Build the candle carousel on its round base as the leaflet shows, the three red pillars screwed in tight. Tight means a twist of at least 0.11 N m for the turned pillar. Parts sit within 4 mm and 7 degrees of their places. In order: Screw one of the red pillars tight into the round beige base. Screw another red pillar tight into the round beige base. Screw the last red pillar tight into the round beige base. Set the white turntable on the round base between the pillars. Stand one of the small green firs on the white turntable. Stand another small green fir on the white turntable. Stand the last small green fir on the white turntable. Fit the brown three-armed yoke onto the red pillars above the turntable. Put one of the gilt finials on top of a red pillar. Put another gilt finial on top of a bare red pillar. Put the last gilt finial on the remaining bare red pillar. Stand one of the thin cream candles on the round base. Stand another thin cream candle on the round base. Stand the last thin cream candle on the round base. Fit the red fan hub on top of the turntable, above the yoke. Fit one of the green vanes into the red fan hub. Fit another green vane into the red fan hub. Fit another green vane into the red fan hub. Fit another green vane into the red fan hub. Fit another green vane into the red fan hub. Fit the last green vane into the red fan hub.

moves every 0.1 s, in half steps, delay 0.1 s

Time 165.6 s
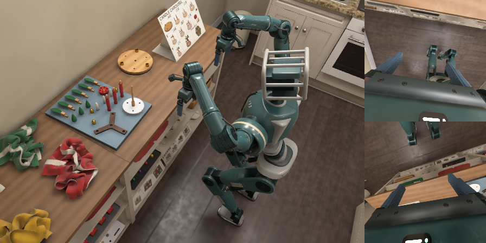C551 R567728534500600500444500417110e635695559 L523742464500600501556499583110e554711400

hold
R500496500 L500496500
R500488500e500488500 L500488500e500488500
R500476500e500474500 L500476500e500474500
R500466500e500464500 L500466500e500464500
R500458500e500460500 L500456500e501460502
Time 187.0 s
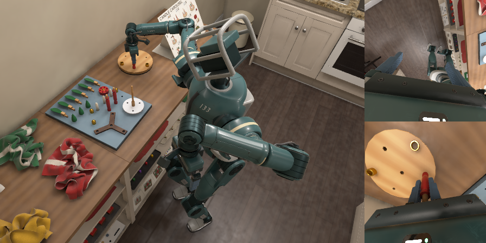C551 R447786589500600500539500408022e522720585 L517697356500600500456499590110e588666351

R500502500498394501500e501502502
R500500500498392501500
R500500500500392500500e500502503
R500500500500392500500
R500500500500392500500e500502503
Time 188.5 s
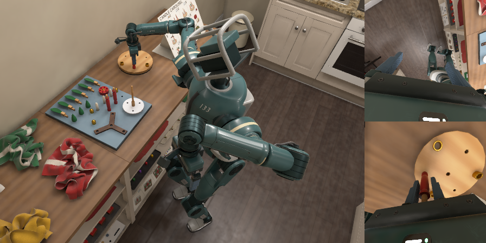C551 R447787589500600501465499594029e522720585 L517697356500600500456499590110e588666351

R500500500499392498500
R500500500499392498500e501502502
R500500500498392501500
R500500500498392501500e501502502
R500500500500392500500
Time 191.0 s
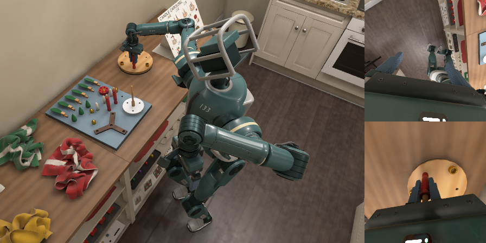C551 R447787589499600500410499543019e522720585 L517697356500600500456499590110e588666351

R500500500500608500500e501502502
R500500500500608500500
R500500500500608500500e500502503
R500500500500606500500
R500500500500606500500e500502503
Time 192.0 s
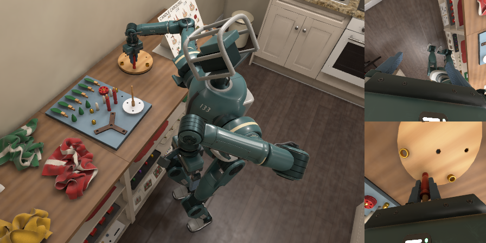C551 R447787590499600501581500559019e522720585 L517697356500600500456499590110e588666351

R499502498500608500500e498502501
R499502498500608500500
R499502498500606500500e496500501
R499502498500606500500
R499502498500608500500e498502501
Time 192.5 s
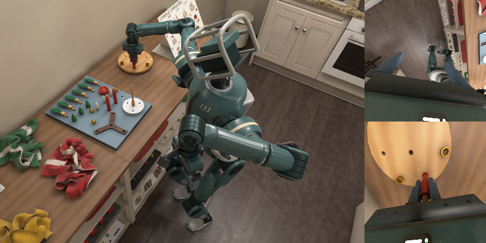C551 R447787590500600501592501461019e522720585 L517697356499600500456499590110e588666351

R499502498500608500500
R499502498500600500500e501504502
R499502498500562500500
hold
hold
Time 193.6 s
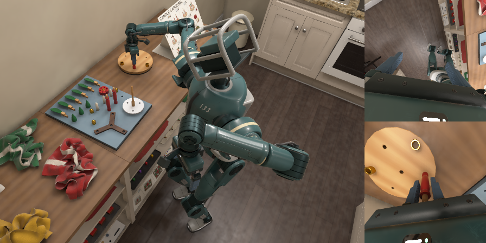C551 R447787589500600500541500409029e522720585 L517697356500600500456499590110e588666351

R500500500499394498500e501502502
R500500500499392498500
R500500500500392500500e500502503
R501500502500392500500
R501500502500392500500e501500502
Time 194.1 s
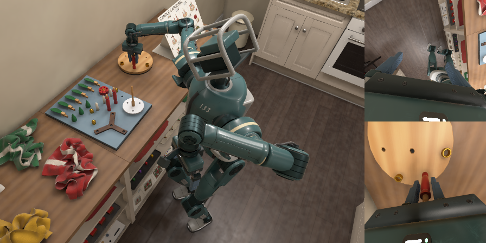C551 R447787589500600500599500487029e522720585 L517697356500600500456499590110e588666351

R500500500500392500500
R500500500498394501500e503502500
R500500500498394501500
R500500500500392500500e501502502
R500500500500392500500
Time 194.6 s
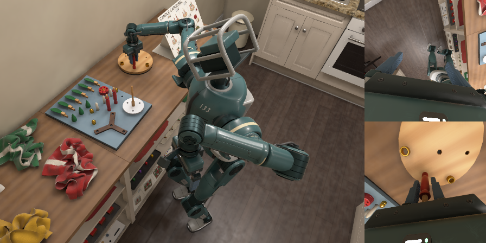C551 R447787589500600500563500578029e522720585 L517697356500600500456499590110e588666351

R499500498500392500500e500502503
R500500500500392500500
R500500500500392500500e500502503
R500500500500394500500
R500500500500394500500e500502503
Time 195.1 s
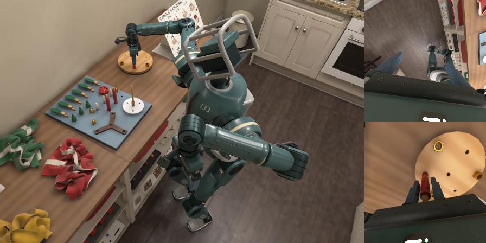C551 R447787589500600501465499594029e522720585 L517697356500600500456499590110e588666351

R500500500499392498500
R500500500499392498500e498500501
R500500500500392500500
R500500500498392501500e501502502
R500500500498394501500
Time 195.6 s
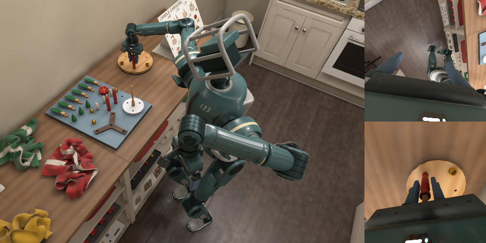C551 R447787589500600500402500518029e522720585 L517697356500600500456499590110e588666351

R500500500500394500500e501502502
R500500500500392500500
R500500500500392500500e496500501
R500500500500392500500
R500500500500400500500e498502501
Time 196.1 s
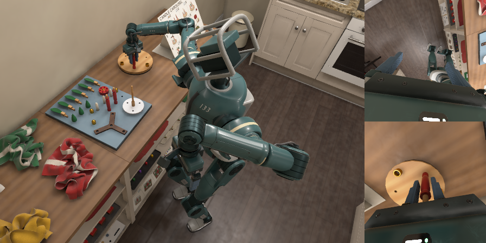C551 R447787589499600500433500425029e522720585 L517697356500600500456499590110e588666351

R500500500500438500500
hold
hold
hold
R500500500502546499471
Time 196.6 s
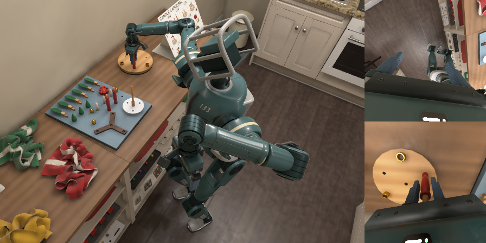C551 R447787589500600500476500403029e522720585 L517697356500600500456499590110e588666351

R500500500502592499500e498500501
R500500500500606500500
R500500500500606500500e500504503
R500500500500608500500
R500500500500608500500e500502503
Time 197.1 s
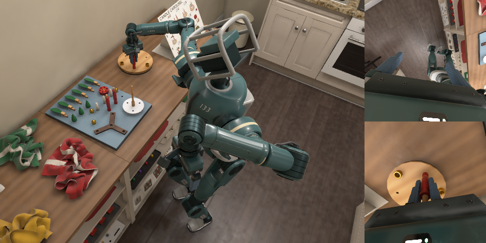C551 R447787589500600500416500446019e522720585 L517697356500600500456499590110e588666351

R500500500499608498500
R500500500500608500500e498500501
R500500500500608500500
R500500500499608498500e501502502
R500500500499606498500
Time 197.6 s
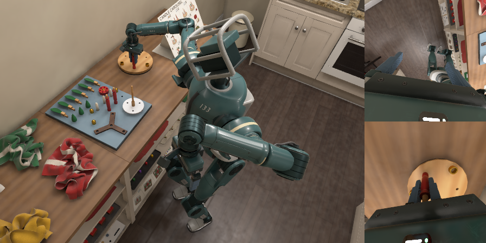C551 R447787589499600499410500544019e522720585 L517697356500600500456499590110e588666351

R500500500499606498500e500502503
R500500500499608498500
R500500500499608498500e500502503
R500500500499608498500
R500500500499608498500e500502503
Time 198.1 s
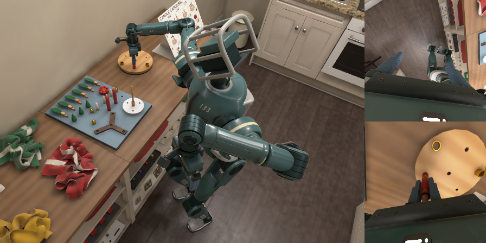C551 R447787589499600500491500600019e522720585 L517697356500600500456499590110e588666351

R500500500499608498500
R500500500499608498500e498500501
R500502500499606498500
R500502500499606498500e501502502
R500502500499608498500
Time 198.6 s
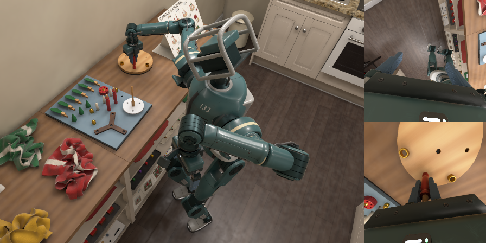C551 R447787589499600500581501559019e522720585 L517697356500600500456499590110e588666351

R500502500499608498500e501502502
R500502500500608500500
R500502500500608500500
R500502500500608500500e501502502
R500502500500608500500
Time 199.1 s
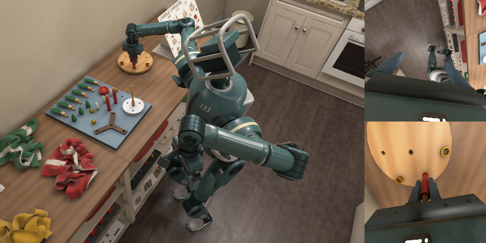C551 R447787589499600501592501461019e522719585 L517697356499600500456499590110e588666351

R500502500500606500500e500500500
R500502500500600500500
R500502500500562500500
R500500500500520500500
hold
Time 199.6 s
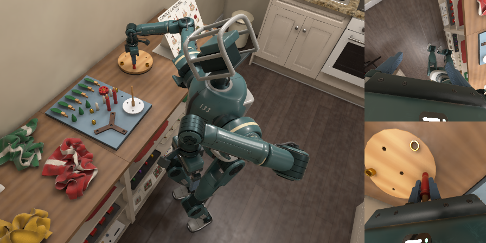C551 R447787589500600501528501404019e522719585 L517697356500600500456499590110e588666351

hold
R500500500500456500510e501508502
R500500500500410500500
R500500500499394498500
R500500500499392498500e498502501
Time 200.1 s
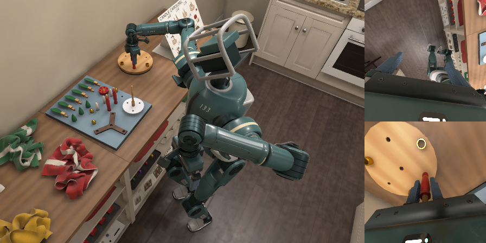C551 R447787589500600501557501418029e522720585 L517697356500600500456499590110e588666351

R500500500498392501500
R500500500498392501500
R500500500500392500500e498502501
R500500500500392500500
R500500500500392500500e501504502
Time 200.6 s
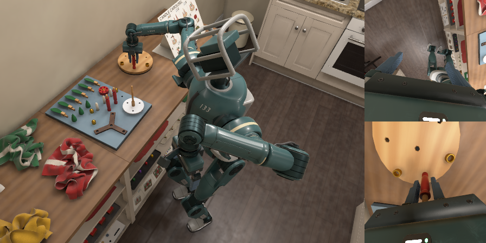C551 R447787589500600500600500508029e522720585 L517697356500600500456499590110e588666351

R500500500500394500500
R500500500500394500500
R500500500500392500500e501502502
R500500500500392500500
R500500500500392500500
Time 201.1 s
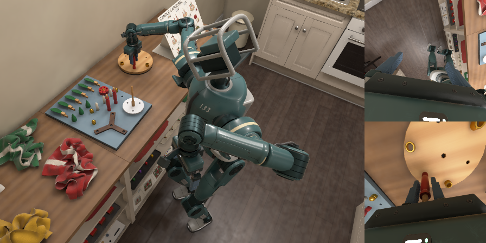C551 R447787589500600501545499589029e522720585 L517697356500600500456499590110e588666351

R500500500499392498500e498502501
R500500500499392498500
R498500501500394500500e501504502
R500500500500394500500
R500500500500392500500
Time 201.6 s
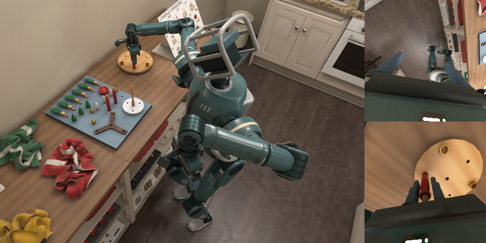C551 R447787589500600501447499585029e522720585 L517697356500600500456499590110e588666351

R500500500500392500500e498502501
R500500500499392498500
R500500500499392498500e501504502
R499500498500394500500
R500500500500394500500
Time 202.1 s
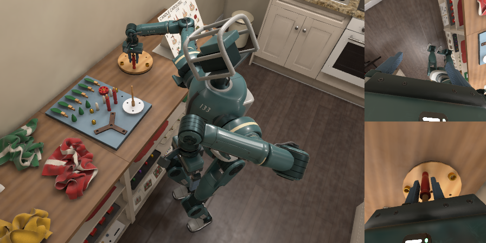C551 R447787589500600501400500498029e522720585 L517697356500600500456499590110e588666351

R500500500499392498500e501502502
R500500500499392498500
R500500500499392498500
R500500500500400500500e501502502
R500500500500438500500
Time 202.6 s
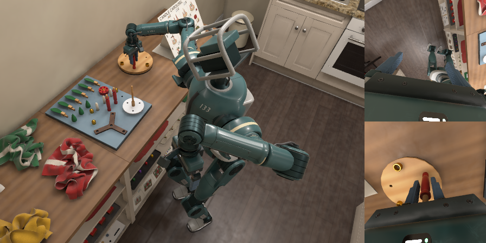C551 R447787589500600500450500413029e522719585 L517697356500600500456499590110e588666351

hold
hold
hold
R500500500500546500471
R500500500500592500500e501502502
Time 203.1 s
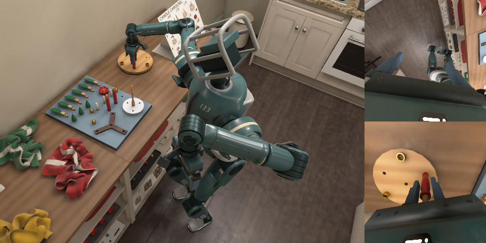C551 R447787589500600500476500403029e522720585 L517697356500600500456499590110e588666351

R500500500500606500500
R500500500501606502500
R500502500501608502500e501502502
R500502500500608500500
R500502500500608500500
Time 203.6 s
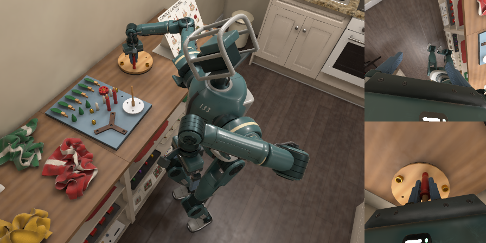C551 R447787589500600500407500464019e522720585 L517697356500600500456499590110e588666351

R500502500500608500500e498502501
R500502500500606500500
R501502502500606500500e498504501
R501502502502608499500
R501502502502608499500e498502501
